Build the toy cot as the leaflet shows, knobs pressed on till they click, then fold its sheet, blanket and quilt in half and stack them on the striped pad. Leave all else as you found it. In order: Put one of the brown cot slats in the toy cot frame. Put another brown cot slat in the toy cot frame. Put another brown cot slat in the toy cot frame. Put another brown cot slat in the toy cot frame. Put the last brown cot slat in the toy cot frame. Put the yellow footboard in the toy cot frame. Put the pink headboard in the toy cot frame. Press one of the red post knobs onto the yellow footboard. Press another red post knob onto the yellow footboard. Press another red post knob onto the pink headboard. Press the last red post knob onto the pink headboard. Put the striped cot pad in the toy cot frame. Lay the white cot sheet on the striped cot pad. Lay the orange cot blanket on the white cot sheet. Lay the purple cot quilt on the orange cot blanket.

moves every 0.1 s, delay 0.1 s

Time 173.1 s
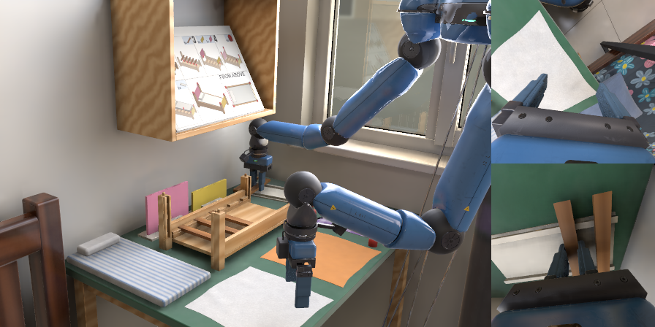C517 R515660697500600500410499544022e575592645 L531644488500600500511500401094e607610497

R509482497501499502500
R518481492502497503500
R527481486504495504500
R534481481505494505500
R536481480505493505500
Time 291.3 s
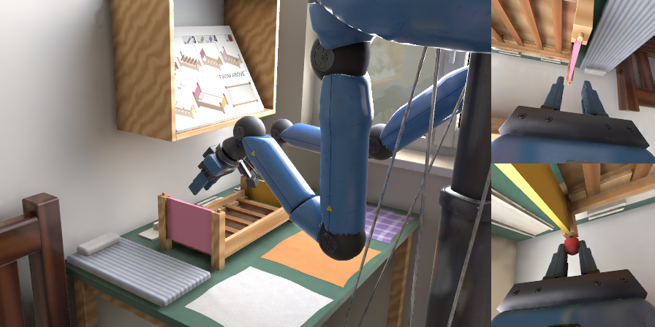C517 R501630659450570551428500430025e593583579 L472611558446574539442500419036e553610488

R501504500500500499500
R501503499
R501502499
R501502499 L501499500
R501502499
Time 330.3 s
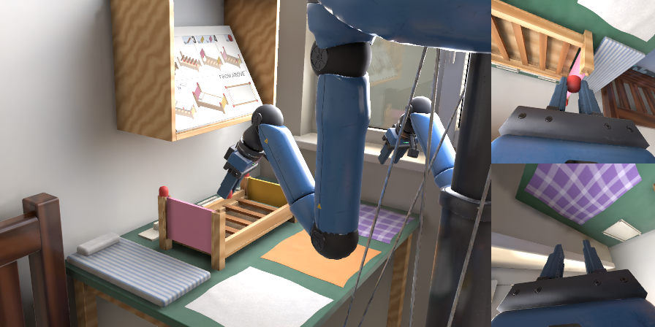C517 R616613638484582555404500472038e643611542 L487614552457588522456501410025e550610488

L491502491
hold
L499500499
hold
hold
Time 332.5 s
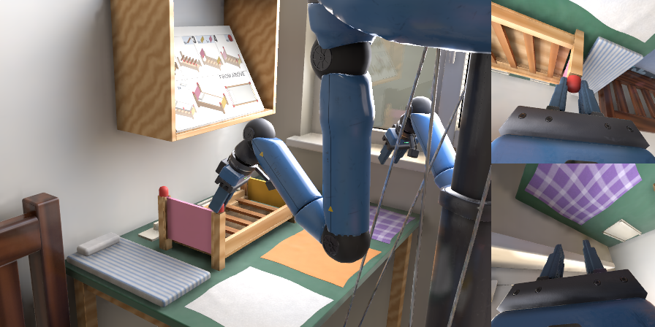C517 R616613638484582555404500472038e643611542 L485621550457588521457501410025e554610485

L500502500
hold
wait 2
L500501500
L500502500
L500503500
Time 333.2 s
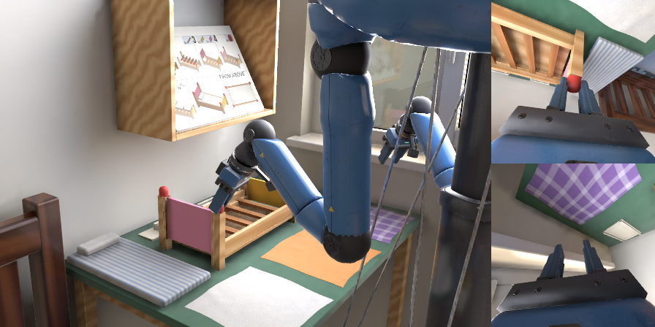C517 R616613638484582555404500472038e643611542 L485621550456587521457500410025e554610484

hold
L500504500
L500505500
L500506500
hold
L499507500
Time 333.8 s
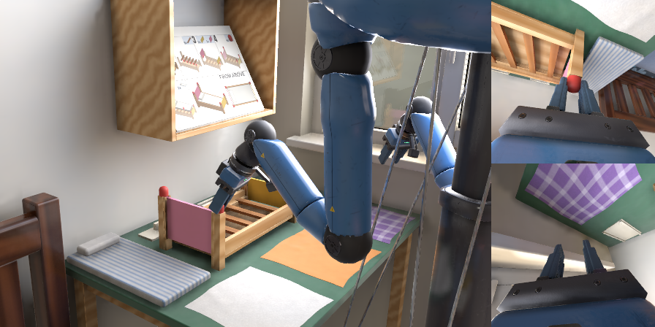C517 R616613638484582555404500472038e643611542 L485621550456587522457501410025e555610484

L499508500499500499500
L499508500
L499508500
L499509500
L499510500
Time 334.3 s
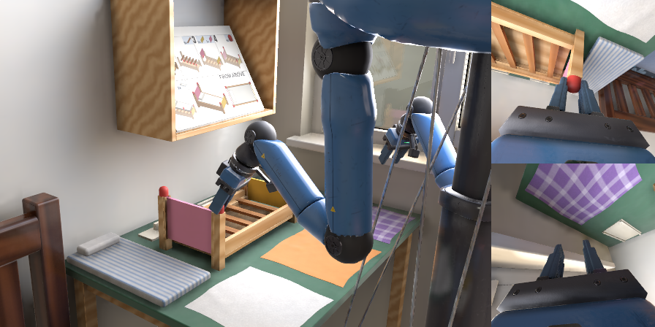C517 R616613638484582555404500472038e643611542 L485622550455587522457501410025e555610483

hold
L499511500
hold
hold
L499507500
L499504500
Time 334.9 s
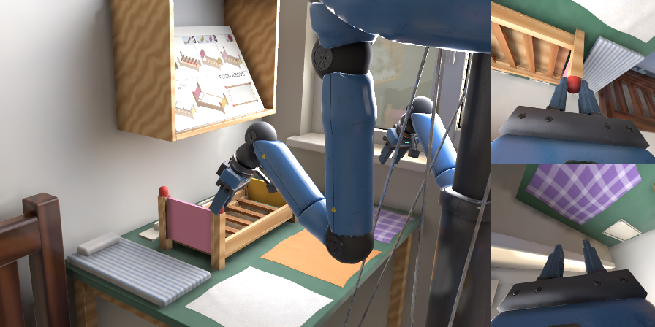C517 R616613638484582555404500472038e643611542 L485622550455587522457501410025e555610483

L499501500
L499499500
L499498500
hold
hold
hold
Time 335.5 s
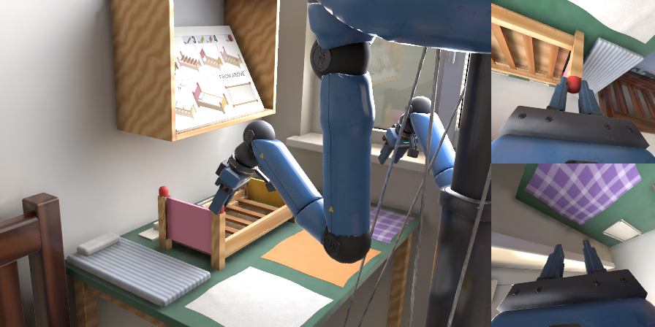C517 R616613638484582555404500472038e643611542 L484622550457588521457500410025e554610484

hold
L500500500
hold
hold
hold
L501500500500500500531
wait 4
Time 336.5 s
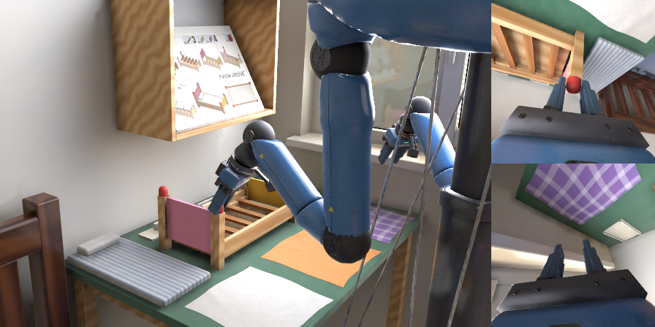C517 R616613638484582555404500472038e643611542 L485622550457588521457501410045e554610484

hold
hold
hold
L499493499500500501500
L499485500
L498480500501501501500
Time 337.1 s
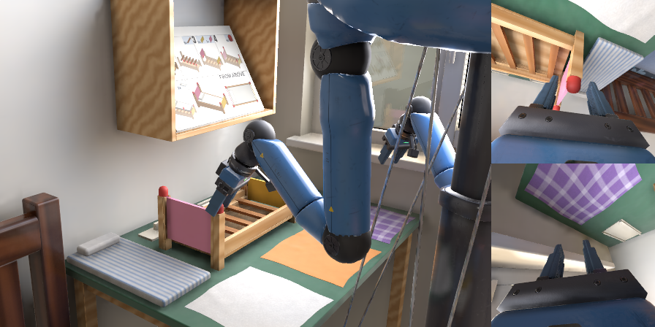C517 R616613638484582555404500472038e643611542 L484620550456587521457500410056e553610485

L496478501501502502500
L488483500499505502500
L479491500497509501500
L474497501495511501500
L472499501494512501500
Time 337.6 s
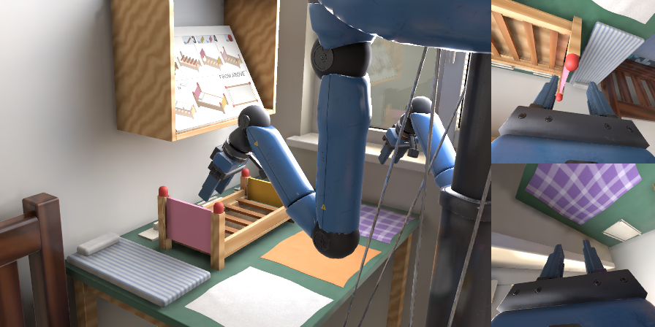C517 R616613638484582555404500472038e643611542 L478612550456587524447497415056e547611493

L472500501495513501500
L473500500495513501500
L473500500494513501500
L472500500494512501500
L472501501495512501500
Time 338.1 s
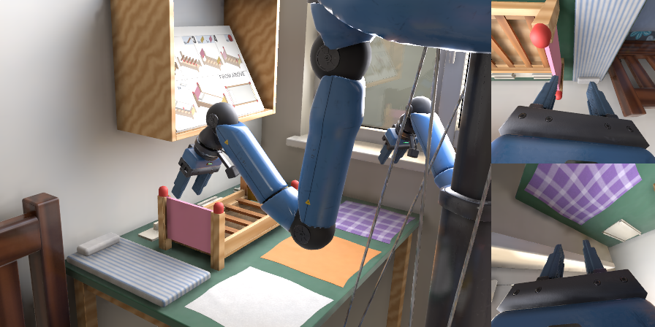C517 R616613638484582555404500472038e643611542 L460612550462589525427487433056e535610501

L473501501495513501500
L474500501495513500500
L477501502495513500500
L480502503495513501500
L481502504496513501500
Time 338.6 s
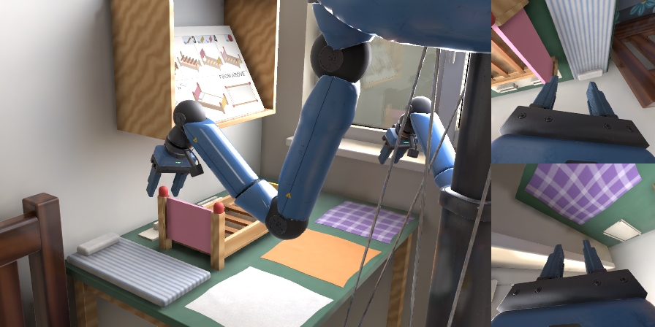C517 R616613638484582555404500472038e643611542 L447613551468591525412481456056e522607506

L482501505496513500500
L483501505495513500500
L484502506495513500500
L484503506496512500500
L483502505496513501500
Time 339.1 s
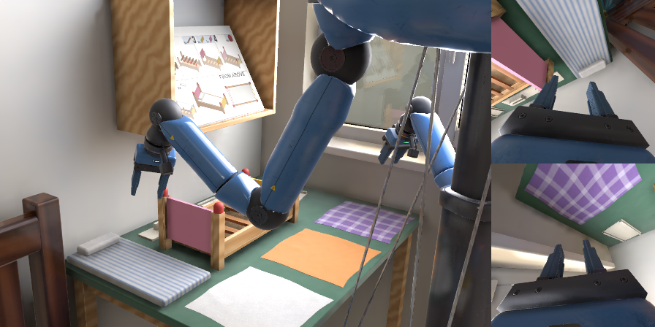C517 R616613638484582555404500472038e643611542 L438614553474594524404479479056e512602510

L483502504496513501500
L484502505496513500500
L484502505496513500500
L483502505495513500500
L483502505495513500500
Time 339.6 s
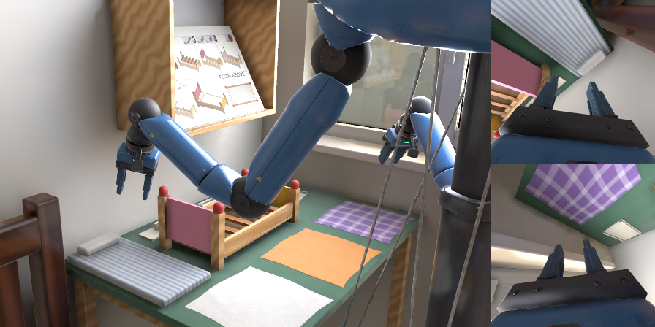C517 R616613638484582555404500472038e643611542 L428616556480595522402479505056e503597514

L483503506496513500500
L484504507497513499500
L484504509497513497500
L483504511497513497500
L482504512497513497500
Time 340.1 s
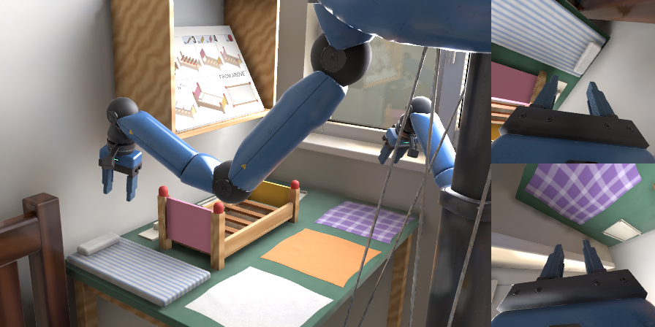C517 R616613638484582555404500472038e643611542 L419618560489598519407484532056e492588519

L483505512497512496500
L484504511498511496500
L486503509498510497500
L488502507498509497500
L491502506499507498500
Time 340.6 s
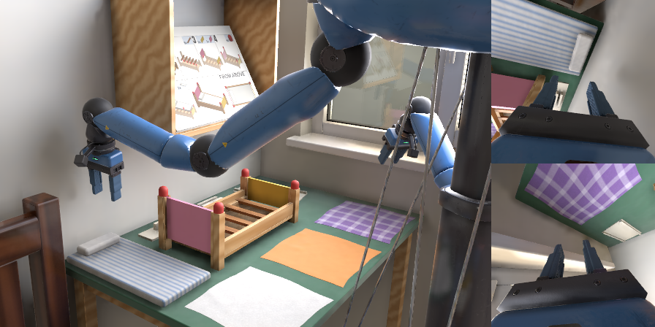C517 R616613638484582555404500472038e643611542 L410620566501599516415492552056e480574524

L494501504500505499500
L496501503499503499500
hold
hold
hold
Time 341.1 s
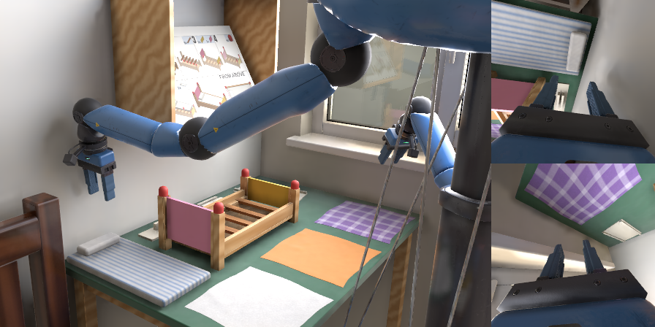C517 R616613638484582555404500472038e643611542 L407621567504599514419495558056e477570526

hold
hold
R500502500 L500502500
R500508500e500508500 L500507500e500508500
R500515500e500517501 L500515500e500517500
R500521500e500521500 L500522500e500522499
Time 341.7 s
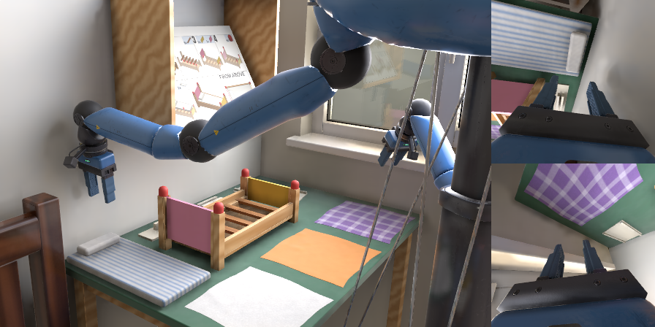C517 R616617638484582555404500472038e643614542 L407625567504599514419495558056e477573526

R500526500e501521497 L500526500e500522499
R500525500e501521497 L500525500e500522499
R500521500e500521499 L500521499e500521500
R501519500e500520501 L500518500e500520500
R501520500e500520500 L500519500e500521500
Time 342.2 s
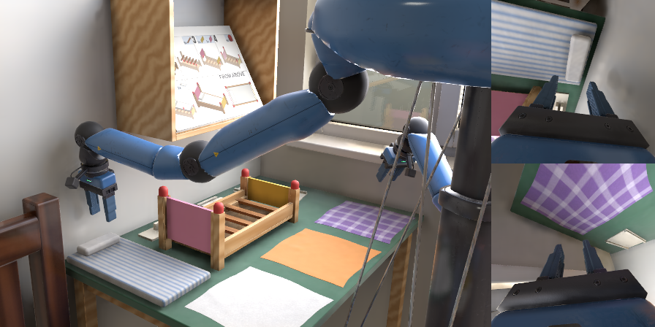C517 R616631638484582555404500472038e644626541 L407639567504599514419495558056e477585526

R500519500e500520501 L500519500e500521500
R500514499e499520503 L500515500e500520500
R500506499e499513504 L500507500e500513500
R500501500
hold
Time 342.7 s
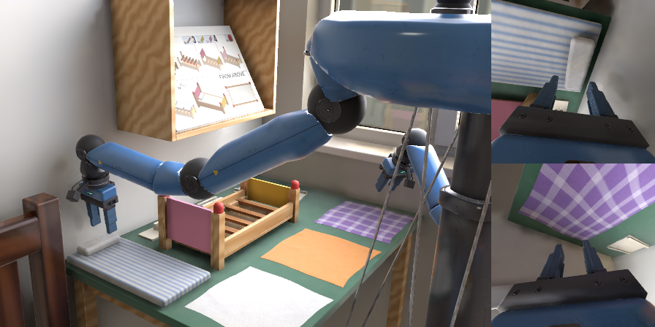C517 R616636638484582555404500472038e643634542 L407644567504599514419495558056e477593526

hold
hold
hold
L500502500
L499503499
L498504499
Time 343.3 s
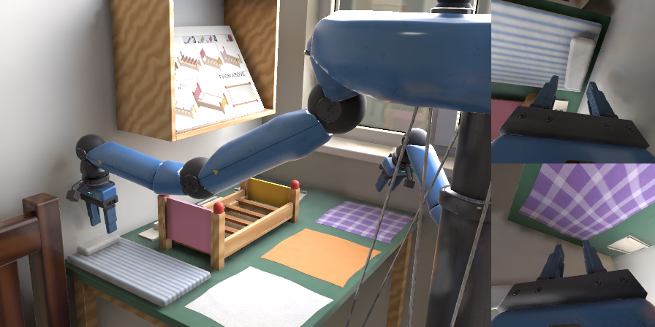C517 R616636638484582555404500472038e643634542 L407645567504599514419495558056e477593526

L498504500500500499500
L498505500
L498505500
L499505500499500500500
L498505500
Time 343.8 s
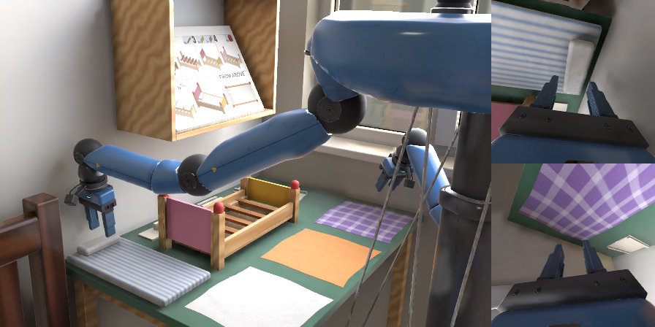C517 R616636638484582555404500472038e643634542 L406648567505599514419496558056e475591526

L498505499
L499505499500500499500
L499505500
L499504500
L500505500
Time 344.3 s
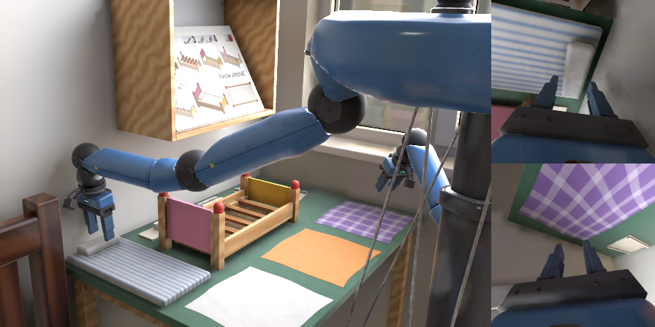C517 R616636638484582555404500472038e643634542 L405651567506599513419497558056e474588526

L500506500
L500505500
L500505500
L500505500
L500505500
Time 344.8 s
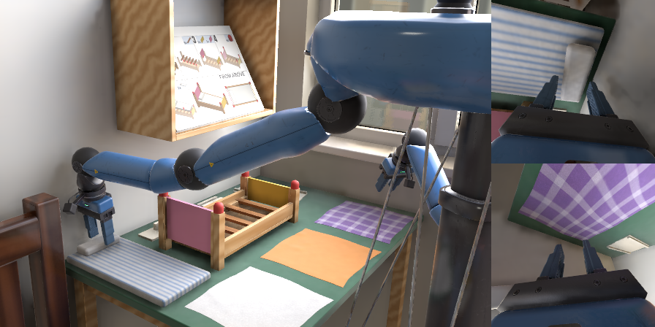C517 R616636638484582555404500472038e643634542 L405654567506599513419497558056e474588527

L500505500
L500505500
L500504500
L500503500
L500502500
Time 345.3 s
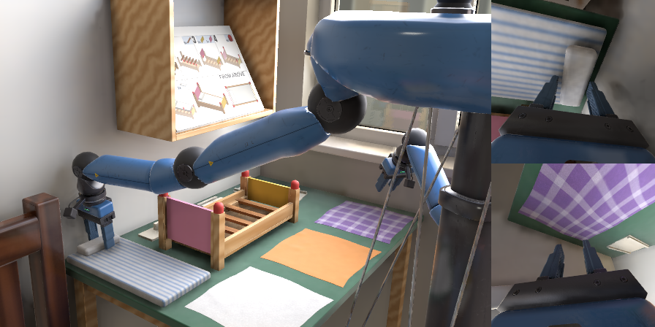C517 R616636638484582555404500472038e643634542 L405657567506599513419497558056e473587527

hold
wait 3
L500500499500500500460
L500500499500500500460
L500499500500500500460
L500499500500500500460
